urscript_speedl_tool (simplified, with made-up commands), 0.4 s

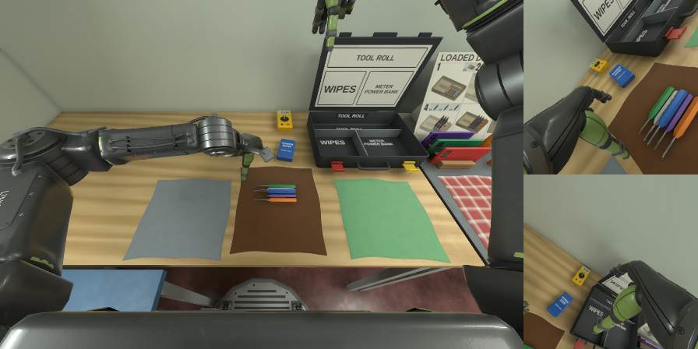R 139 136 499, 0 100 0, 0 0 100, 96, tips 15 -12 123, 24 105 125, 6 106 125, -10 40 66, -22 38 62. L -28 434 377, 2 100 3, -42 4 -91, 96, tips 15 12 123, 23 -103 125, 6 -106 125, -10 -40 66, -21 -39 59. Base. Head 0 52. Camera 505, 0 79 61, 100 0 0

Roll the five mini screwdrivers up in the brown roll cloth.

right: speedl(in_tool([0.008, -0.062, 0.168, -0.02, -0.01, -0.25]), a=5)
right: rq_move(24)
right: set_thumb([0.000, 0.025, 0.003])
right: set_index([0.000, -0.015, -0.001])
right: set_middle([0.000, -0.020, 0.000])
right: set_ring([0.000, 0.000, 0.002])
right: set_little([0.000, -0.001, -0.003])
left: speedl(in_tool([-0.001, -0.006, 0.009, 0.00, 0.00, 0.00]), a=5)
left: rq_move(18)
left: set_thumb([0.002, -0.027, 0.008])
left: set_index([0.000, 0.005, 0.002])
left: set_middle([0.000, 0.005, 0.000])
left: set_ring([0.000, -0.002, -0.005])
left: set_little([0.001, -0.003, -0.006])
set_base([0.000, 0.000, 0.000])
set_head([0.00, 0.00])
